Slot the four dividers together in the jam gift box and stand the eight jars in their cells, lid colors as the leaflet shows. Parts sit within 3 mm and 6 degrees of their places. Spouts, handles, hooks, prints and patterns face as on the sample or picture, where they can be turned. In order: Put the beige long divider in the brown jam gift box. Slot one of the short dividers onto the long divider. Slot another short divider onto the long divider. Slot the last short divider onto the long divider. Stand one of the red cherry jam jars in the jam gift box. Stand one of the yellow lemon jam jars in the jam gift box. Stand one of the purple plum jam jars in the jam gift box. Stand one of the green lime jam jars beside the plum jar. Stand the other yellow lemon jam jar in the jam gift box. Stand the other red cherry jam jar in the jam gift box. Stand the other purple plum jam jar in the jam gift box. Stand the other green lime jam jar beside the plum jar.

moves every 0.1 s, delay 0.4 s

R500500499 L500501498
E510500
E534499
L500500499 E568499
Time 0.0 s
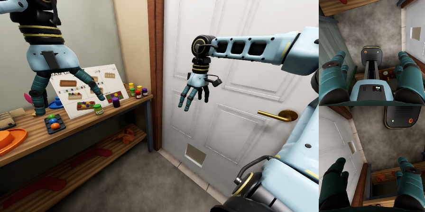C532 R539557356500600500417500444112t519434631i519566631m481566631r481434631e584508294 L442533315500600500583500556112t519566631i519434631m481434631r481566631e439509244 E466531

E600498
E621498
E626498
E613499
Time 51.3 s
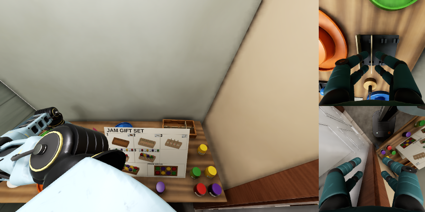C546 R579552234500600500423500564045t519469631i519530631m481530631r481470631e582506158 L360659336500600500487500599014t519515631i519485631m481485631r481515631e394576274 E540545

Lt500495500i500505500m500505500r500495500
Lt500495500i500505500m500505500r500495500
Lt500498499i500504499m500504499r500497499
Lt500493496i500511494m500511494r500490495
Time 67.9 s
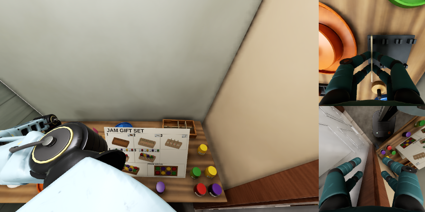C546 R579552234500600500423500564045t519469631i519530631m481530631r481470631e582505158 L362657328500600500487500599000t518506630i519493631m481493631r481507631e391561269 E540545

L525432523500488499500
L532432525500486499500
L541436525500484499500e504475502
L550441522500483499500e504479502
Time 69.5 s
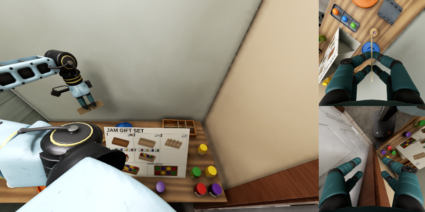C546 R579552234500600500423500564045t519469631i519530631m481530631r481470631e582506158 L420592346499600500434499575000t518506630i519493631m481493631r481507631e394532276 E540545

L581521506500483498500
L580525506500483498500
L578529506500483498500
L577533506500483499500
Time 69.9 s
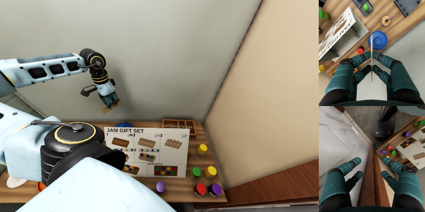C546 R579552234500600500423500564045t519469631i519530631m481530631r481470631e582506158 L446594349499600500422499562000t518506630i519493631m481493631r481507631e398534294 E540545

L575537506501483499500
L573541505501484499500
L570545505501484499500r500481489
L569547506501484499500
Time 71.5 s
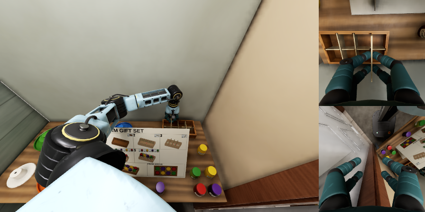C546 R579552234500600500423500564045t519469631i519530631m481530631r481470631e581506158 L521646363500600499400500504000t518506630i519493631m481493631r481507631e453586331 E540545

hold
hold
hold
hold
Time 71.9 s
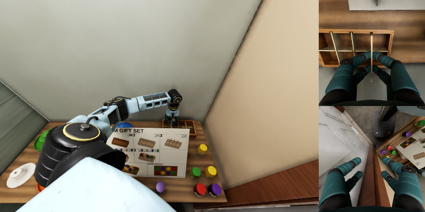C546 R579552234500600500423500564045t519469631i519530631m481530631r481470631e581506158 L522650363500600500400500504000t518506630i519493631m481493631r481507631e453587331 E540545

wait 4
L499500499
hold
hold
L499504498
L500508497500501500500
L501512497
L501513498
L501514498
L500515499
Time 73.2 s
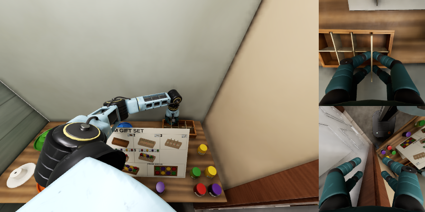C546 R579552234500600500423500564045t519469631i519530631m481530631r481470631e581506158 L521651363500600500400500504000t518506630i519493631m481493631r481507631e453588331 E540545

L499517499
L499520499
L499522499
L499523499
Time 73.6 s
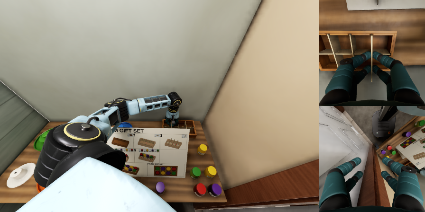C546 R579552234500600500423500564045t519469631i519530631m481530631r481470631e581506158 L522655362500600500400500505000t518506630i519493631m481493631r481507631e454589330 E540545

L499522500
L499519500
L499515500
L499512500
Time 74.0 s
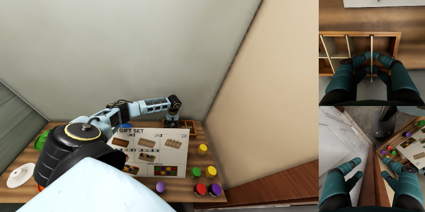C546 R579552234500600500423500564045t519469631i519530631m481530631r481470631e581506158 L522661362500600500400500505000t518506630i519493631m481493631r481507631e455591329 E540545

L499510500
L499512500
L499512500500500501500
hold
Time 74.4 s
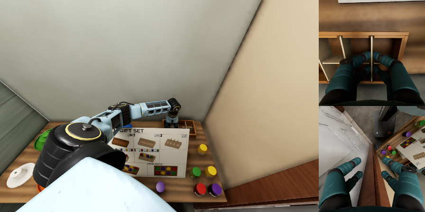C546 R579552234500600500423500564045t519469631i519530631m481530631r481470631e581506158 L522666363500600500400500505000t518506630i519493631m481493631r481507631e457592328 E540545

L498509500
L498505500
L498503500
L498502500
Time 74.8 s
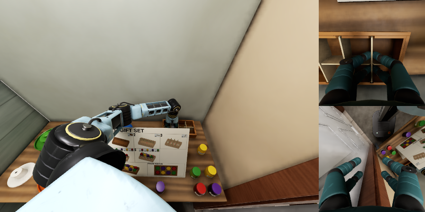C546 R579552234500600500423500564045t519469631i519530631m481530631r481470631e582506159 L522667363500600500400500505000t518506630i519493630m481494631r481507630e457593329 E540545

hold
L499502500
hold
hold
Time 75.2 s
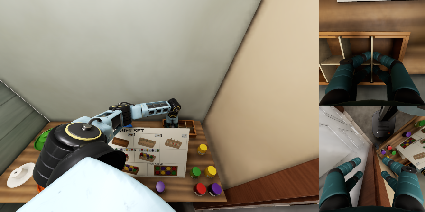C546 R579552234500600500423500564045t519469631i519530631m481530631r481470631e581506158 L522666363500600500400500505000t518506630i519493630m481494631r481507630e457592328 E540545

Le499494504
Le499486509
Le500480512
Le501476513
L499502500500500500500e503475513
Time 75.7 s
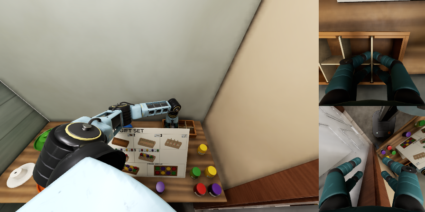C546 R579552234500600500423500564045t519469631i519530631m481530631r481470631e581506158 L522666363500600500400500505000t518506630i519493630m481493631r481507630e457592328 E540545

Le505474513
Le504477510
L498502500
hold
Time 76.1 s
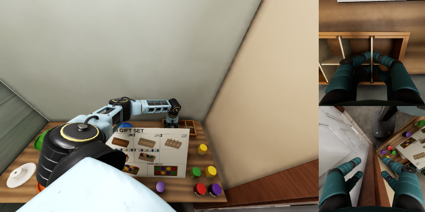C546 R579552234500600500423500564045t519469631i519530631m481530631r481470631e581506158 L522666363500600500400500505000t518506630i519493630m481493631r481507630e457585332 E540545

hold
hold
hold
L499501500t500494498i500509496m500510496r500490496
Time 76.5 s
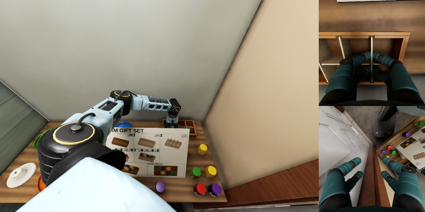C546 R579552234500600500423500564045t519469631i519530631m481530631r481470631e581506158 L522666363500600500400500505000t518506630i519493630m481493631r481507630e458579335 E540545

L499499500t500500499i500501500m500501500r500501500
L499494499t500502500i500498500m500498500r500502500
L499488499t500504500i500496500m500496500r500504500
L499477499t500506500i500494499m500493499r500506499
L500467499t500502500i500498500m500497499r500502500
L503456496500502500500t500512500i500488500m500487499r500512500
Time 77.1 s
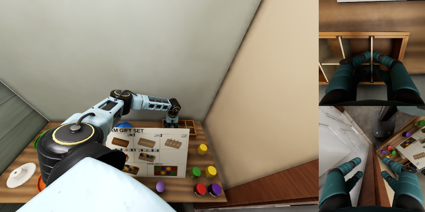C546 R579552234500600500423500564045t519469631i519530631m481530631r481470631e581506158 L522666362500600500400500505000t518508630i519491631m481492632r481509631e458579335 E540545

L508448492501505501500t500519500i500481500m500481500r500519500
L516442484502511501500i500483500
L526439477503516502500
L533440469504521503500t500504500i500495500r500505500e520477506
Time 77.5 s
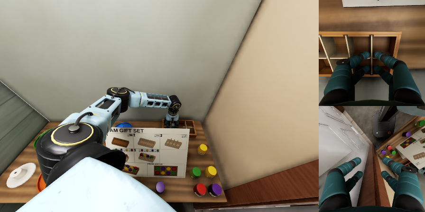C546 R579552234500600500423500564045t519469631i519530631m481530631r481470631e581506158 L522656362500600500400500505011t518514631i519486631m481486631r481514631e455575336 E540545

L539442464504524503500
L544446460504527503500
L547451457504528503500
L550462453503528502500
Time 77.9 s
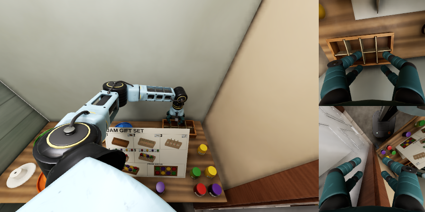C546 R579552234500600500423500564045t519469631i519530631m481530631r481470631e581506158 L529636356499600504402498520045t518531631i519470631m481469631r481531631e457568338 E540545

L551476449502528501500
L543494441501529501500
L530510434501530500500
L515523429500530500500
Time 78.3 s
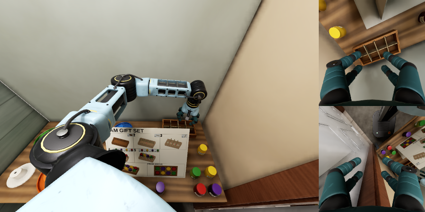C546 R579552234500600500423500564045t519469631i519530631m481530631r481470631e581506158 L544620343497600509413493549046t518531631i519469631m481469631r481531631e469562339 E540545

L504530427500529499500
L496533426499528500500
L492534427499527500500
L490535427499527500500e519516487
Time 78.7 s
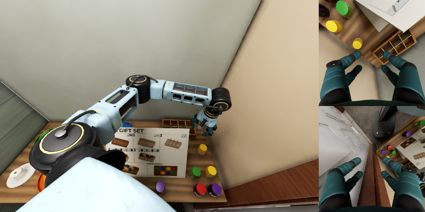C546 R579552234500600500423500564045t519469631i519530631m481530631r481470631e581506158 L556620323500599511434491575046t518531631i519469631m481469631r481531631e482563335 E540545

L489536428499527500500e521516485
L489536430499526500500
L489535434499524500500
L491534445499520500500
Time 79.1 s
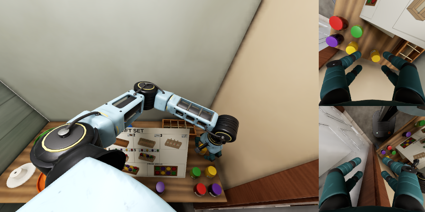C546 R579552234500600500423500564045t519469631i519530631m481530631r481470631e581506158 L555631299503599511461491592046t518531631i519469631m481469631r481531631e488569332 E540545

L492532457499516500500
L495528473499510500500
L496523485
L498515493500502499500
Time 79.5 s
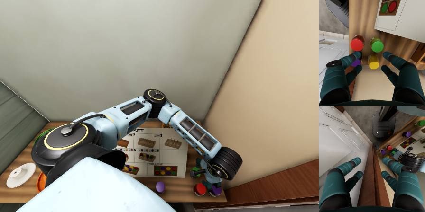C546 R579552234500600500423500564045t519469631i519530631m481530631r481470631e581506158 L552642277506599509487492599046t518531631i519469631m481469631r481531631e496575325 E540545

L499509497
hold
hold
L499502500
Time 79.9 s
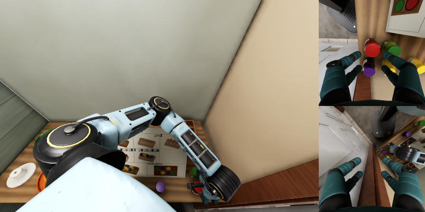C546 R579552234500600500423500564045t519469631i519530631m481530631r481470631e581506158 L551650270506599508496492600046t518531631i519469631m481469631r481531631e498579321 E540545

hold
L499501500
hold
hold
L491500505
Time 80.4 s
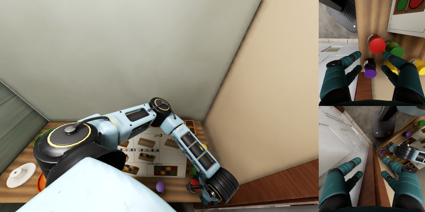C546 R579552234500600500423500564045t519469631i519530631m481530631r481470631e581506158 L551651270507599508497492600046t518531631i519469631m481469631r481531631e498580321 E540545

L483499510499499500500
L480499512
L483499511
L488500507
L493500504
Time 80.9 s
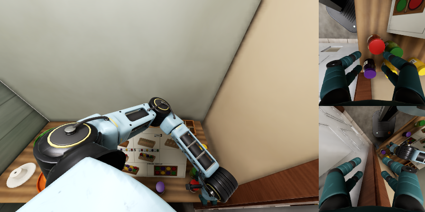C546 R579552234500600500423500564045t519469631i519530631m481530631r481470631e581506158 L550651271507599508497492600046t518531631i519469631m481469631r481531631e498580322 E540545

hold
hold
hold
hold
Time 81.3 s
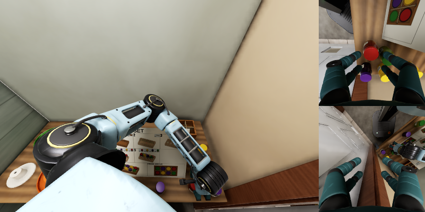C546 R579552234500600500423500564045t519469631i519530631m481530631r481470631e581506158 L545651274507599507496493600046t518531631i519469631m481469631r481531631e492579326 E540545

hold
L499504500501507501500
L499506500501514502500
L500508500502521502500
L500509500502523502500t500496500i500505500m500505500r500495500
L500511500502523502500e506494499
L499514500501520501500t500495500i500505500e505496498
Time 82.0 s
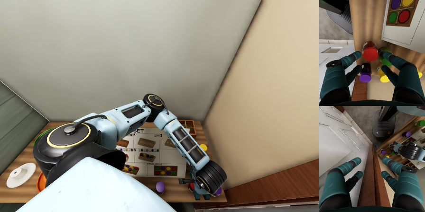C546 R579552234500600500423500564045t519469631i519530631m481530631r481470631e581506158 L545651274507599508499492600046t518531631i519469631m481469631r481531631e492578326 E540545

L499516500501514501500t500496500i500505500m500505500r500495500
L499518500t500496500i500505500m500505500r500495500
L499514499t500496500i500505500m500505500
L499508499t500496500i500505500m500505500r500495500
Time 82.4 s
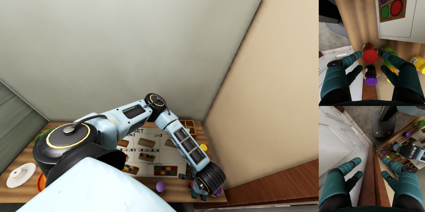C546 R579552234500600500423500564045t519469631i519530631m481530631r481470631e581506158 L545654274506599508524491597040t518528631i519472631m481472631r481528631e494577325 E540545

Lt500496500i500505500m500499500r500496500
Lt500496500i500499500r500496500
Lt500496500i500498500m500498500r500501500
Lt500496500
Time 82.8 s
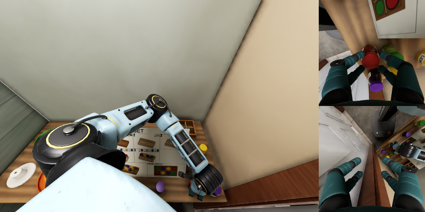C546 R579552234500600500423500564045t519469631i519530631m481530631r481470631e581506158 L545659274506599508533490594030t518523631i519478631m481477631r481523631e495579324 E540545

Lt500498500r500501500
Lt500497499i500508498m500507498r500492498
Lt500495498i500513497m500512497r500487497
Lt500496498i500510497m500509497r500490497
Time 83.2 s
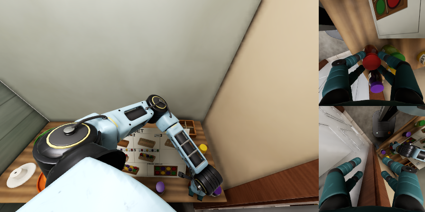C546 R579552234500600500423500564045t519469631i519530631m481530631r481470631e581506158 L545659274506599508533490594025t518520631i519478631m481476631r481521631e495579324 E540545

L499494500t500494498i500510497m500511497r500489497
L499482500t500493497i500511496m500512496r500487495
L500466500t500493498i500512496
L500452499m500513496r500486495
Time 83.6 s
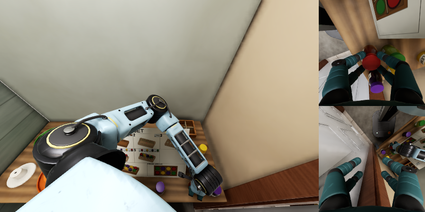C546 R579552234500600500423500564045t519469631i519530631m481530631r481470631e581506158 L545659274506599508533490594020t519517630i519481631m481478631r481519631e495579324 E540545

L500444503t500493498i500514495m500514496r500486495
L502441509t500492497i500516494m500516495r500484494
L508445523500501500500t500491496i500518493m500518494r500482493
L515454540i500517493
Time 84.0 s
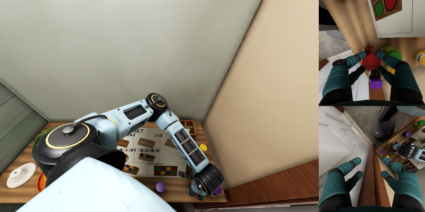C546 R579552234500600500423500564045t519469631i519530631m481530631r481470631e581506158 L545653274506599508533490594019t519516630i519481631m481478630r481518630e494575326 E540545

L521465555500501500500e481474515
L524474565500502500500e479478514
L525481570e481484511
L523486573500502499500e482489509
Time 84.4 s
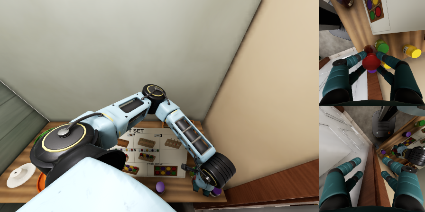C546 R579552234500600500423500564045t519469631i519530631m481530631r481470631e581506158 L546634279507599508533490594018t519516630i519481630m481479630r481518630e491566331 E540545

L519491575e485491507
L514496577
L509501578501501499500
L505505579501502499500
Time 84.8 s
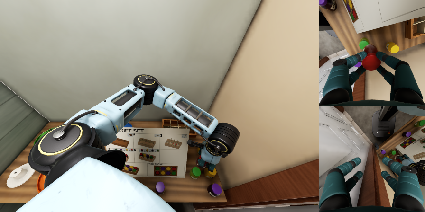C546 R579552234500600500423500564045t519469631i519530631m481530631r481470631e581506158 L554625300506600507535491593018t519516629i519482630m481479630r481518630e485560334 E540545

L501509579
L497512578501502500500
L495515576
L494518572501502500500
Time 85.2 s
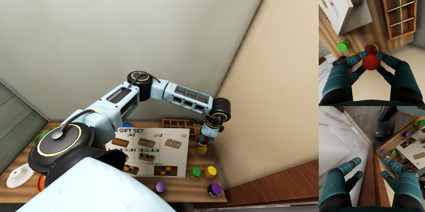C546 R579552234500600500423500564045t519469631i519530631m481530631r481470631e581506158 L559624325507600506537491593018t519516629i519482630m481479630r481518630e481559336 E540545

L494521562
L495524549
L496526533
L498524518
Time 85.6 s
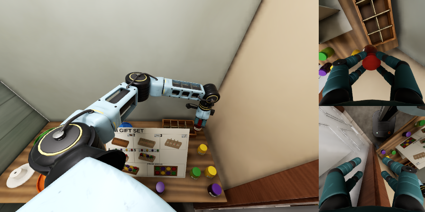C546 R579552234500600500423500564045t519469631i519530631m481530631r481470631e581506158 L559628350507600506539492592018t519516629i519482630m481479630r481518630e480561336 E540545

L498519508
L499512502
hold
hold
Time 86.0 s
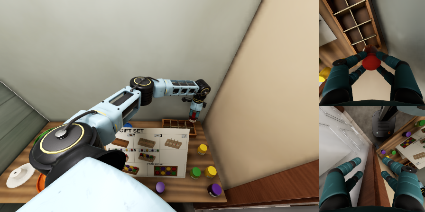C546 R579552234500600500423500564045t519469631i519530631m481530631r481470631e581506158 L558634365507600506540492591018t519516629i519482630m481479630r481518630e484564334 E540545

L500501499t499492498m501517494
hold
hold
hold
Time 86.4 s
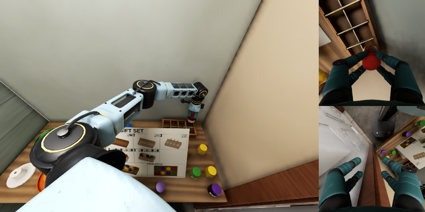C546 R579552234500600500423500564045t519469631i519530631m481530631r481470631e581506158 L557639368507600507540491591018t519516629i519482630m481479630r481518630e485567333 E540545

L499506500
L498513500
L498519500499501500500
L499521500
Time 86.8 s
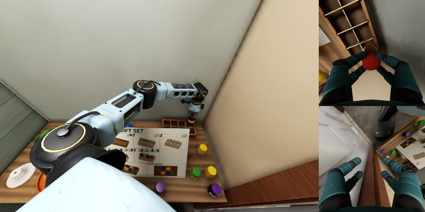C546 R579552234500600500423500564045t519469631i519530631m481530631r481470631e581506158 L557639368507599507540491591018t519516630i519482630m481479630r481518630e485567333 E540545

L499520500
L499517500
L499517499
L499519499
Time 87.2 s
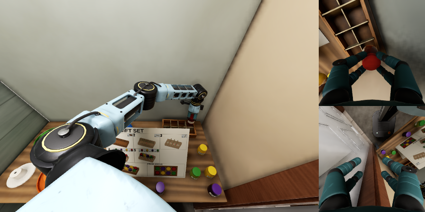C546 R579552234500600500423500564045t519469631i519530631m481530631r481470631e581506158 L557643368507600506540491591018t519516630i519482630m481479630r481518630e487569332 E540545

L499521499
L499522499
L499520500
L500516500
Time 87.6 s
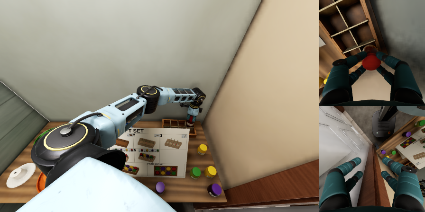C546 R579552234500600500423500564045t519469631i519530631m481530631r481470631e581506158 L557649368507600506540492591018t519516630i519482630m481479630r481518630e489572330 E540545

hold
L500504499
hold
hold
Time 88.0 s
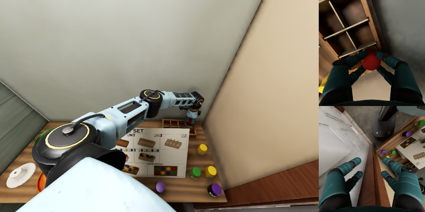C546 R579552234500600500423500564045t519469631i519530631m481530631r481470631e581506158 L557656368507600505540492591018t519516630i519482630m481479630r481518630e492576327 E540545

L499501500t500496499i500508498m500509498r500490497
Lt501500500i500499500m500501500r500500501
Lt500502500i500498500m500498500r500502500
Lt500504500i500496500m500496500r500504500
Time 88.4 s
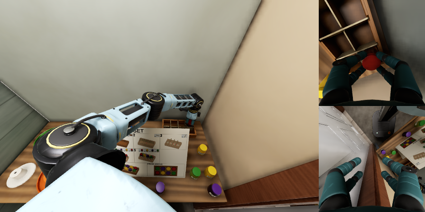C546 R579552234500600500423500564045t519469631i519530631m481530631r481470631e581506158 L557658368507600506540492591018t519516630i519482630m481479630r481518630e493576327 E540545

Lt499504500
Li500497500m500497500r500503500
Li500499500
L499500499t500503500i500499500m500501500
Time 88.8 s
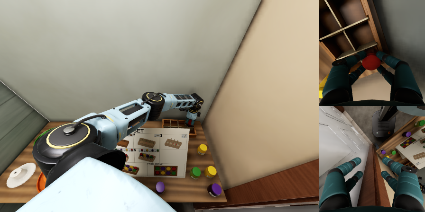C546 R579552234500600500423500564045t519469631i519530631m481530631r481470631e581506158 L557658368507600506540492591022t519518630i519480631m481477631r481520631e493576327 E540545

Lt500503500i500499500r500501500
L499499499i500498500m500501500r500501500
L499495499t500502500
L499490499r500501500
L500483497500499500500
